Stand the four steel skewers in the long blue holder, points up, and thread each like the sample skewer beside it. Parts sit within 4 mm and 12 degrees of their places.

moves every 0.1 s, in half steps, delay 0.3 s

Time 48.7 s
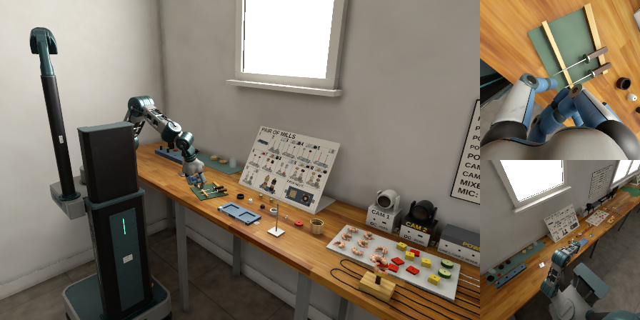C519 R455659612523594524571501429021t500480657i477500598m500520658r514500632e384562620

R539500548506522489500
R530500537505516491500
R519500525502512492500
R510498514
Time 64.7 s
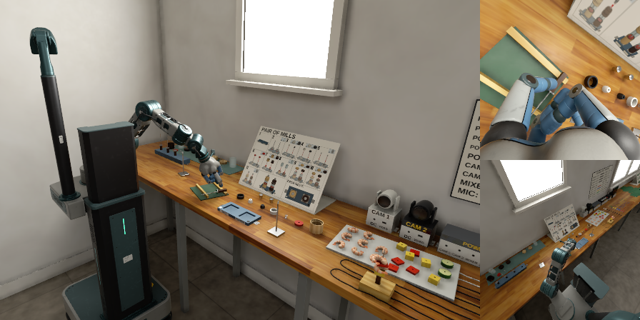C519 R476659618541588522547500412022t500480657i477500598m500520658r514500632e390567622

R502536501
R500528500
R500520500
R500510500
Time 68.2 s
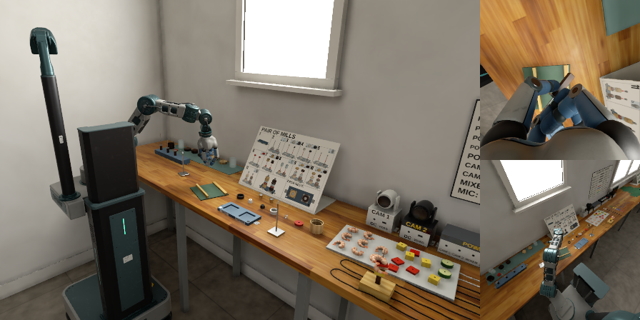C519 R458638650502600508598499483009t500486658i477500598m500514658r514500632e385561643

R451482581470440497500
R450488581471438493500
R451494577472438489500
R451498577473440487500
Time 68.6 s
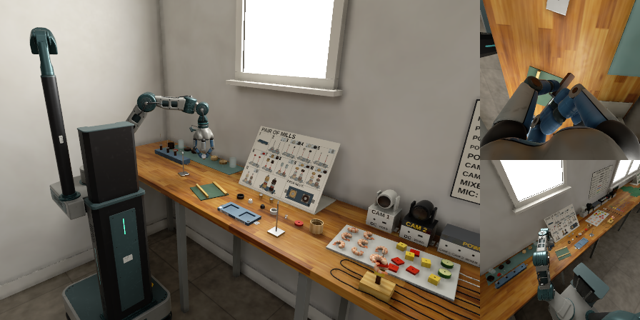C519 R449633666503599490597499525009t500486658i477500598m500514658r514500632e377560659

R451502577474440483500
R451508577476440482500
R451510575479440479500
R451516575482440478500
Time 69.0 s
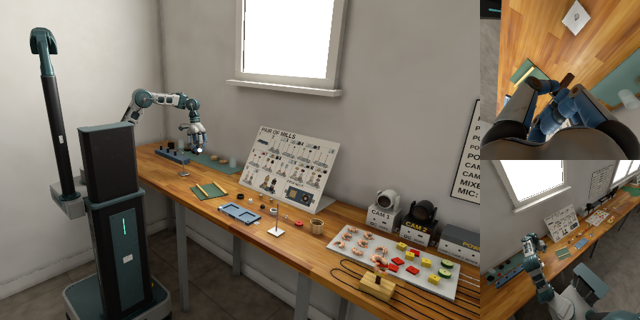C519 R440633682520595477577499564009t500486658i477500598m500514658r514500632e365557668

R451522575484438476500
R452524573487438475500
R453526571492440472500
R453528571496440474500
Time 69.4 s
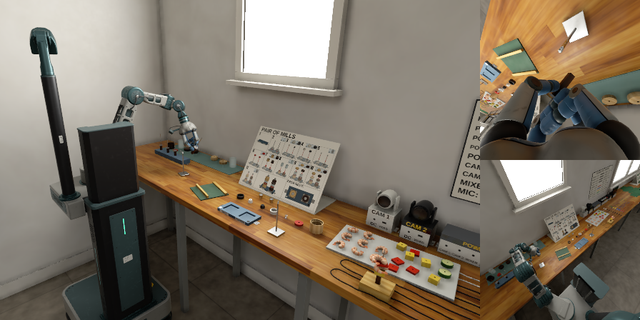C519 R431636697544587479543500590009t500486658i477500598m500514658r514500632e350554672

R453530571498440472500
R453530569502440473500
R456530568504442474500
R459526563505446477500
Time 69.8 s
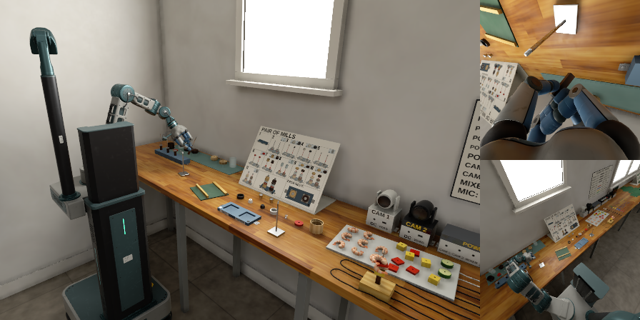C519 R422641712565576499501500600009t500486658i477500598m500514658r514500632e339552672

R463526558507450479500
R467524552510452480500
R470522547512456483500
R474520542511462487500
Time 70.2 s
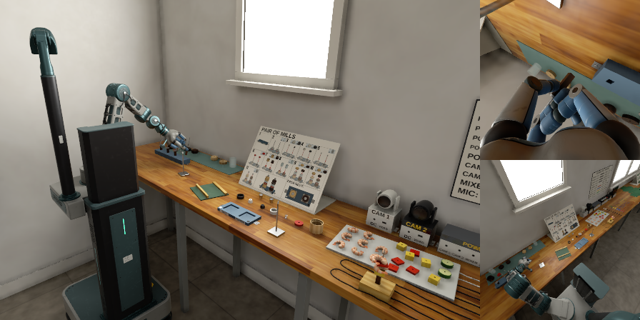C519 R414646725572565525467501594009t500486658i477500598m500514658r514500632e336552673

R478518537509468490500
R482516530509472490500
R486518523509476492500
R490524518506482495500
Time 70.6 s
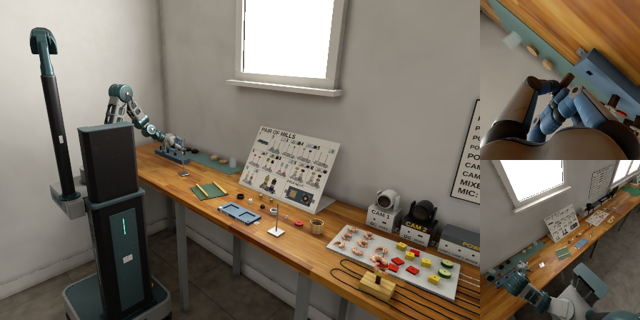C519 R407650736567553552439500579009t500486658i477500598m500514658r514500632e340554676

R494522511503490497500
R498520506503494499500
hold
R500504500
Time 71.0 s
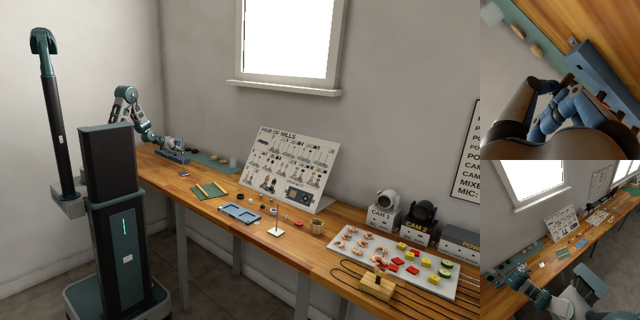C519 R405654741562548562429500570009t500486658i477500598m500514658r514500632e346557680

hold
hold
hold
R500504500500502500500
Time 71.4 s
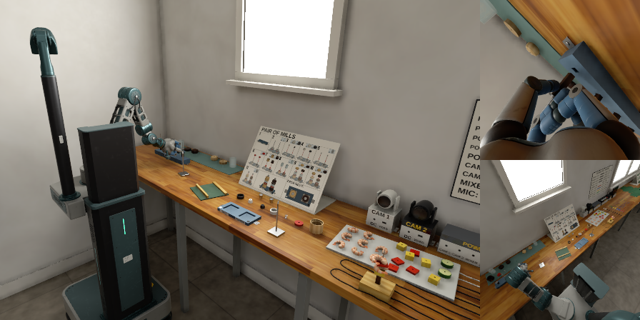C519 R405655741561547564428500569009t500486658i477500598m500514658r514500632e348558682

R500508500
R499510502500502500500
R502510501
R500510500
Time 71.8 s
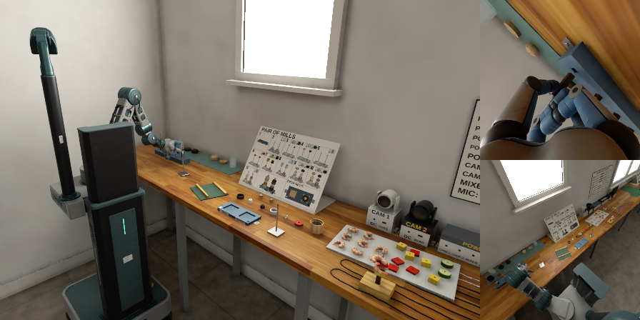C519 R405656741561547563429500570009t500486658i477500598m500514658r514500632e348558683

R501512498
R501516498
R500520500
R497522501
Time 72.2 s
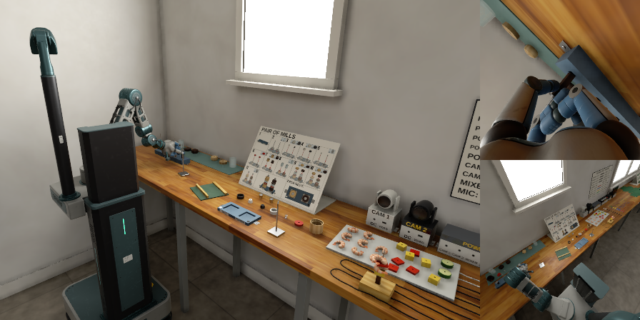C519 R405659741562547563429500570009t500486658i477500598m500514658r514500632e348560685

R498520499
R500514500
R501510498
hold
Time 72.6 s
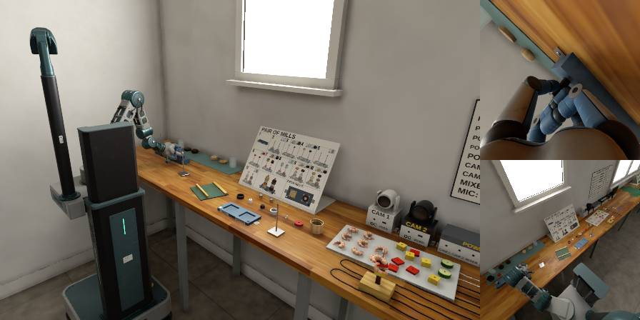C519 R405663741562547563429500570009t500486658i477500598m500514658r514500632e350563689

hold
Rt500492500m500506500
Rt500488499m500508500
R500500500t500489498
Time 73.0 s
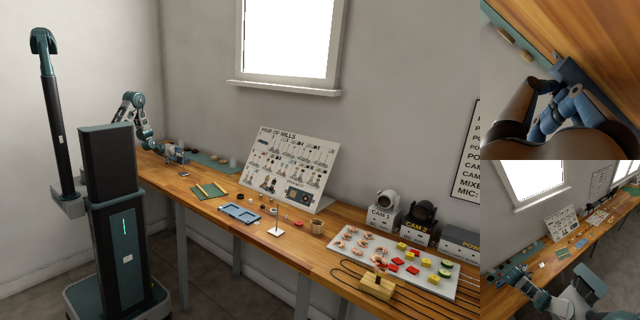C519 R405664741562547563429500570009t500486658i477500598m500514658r514500632e350564690

Rt500495500
Rt500502501m500501500
Rt500505501m500499500
hold
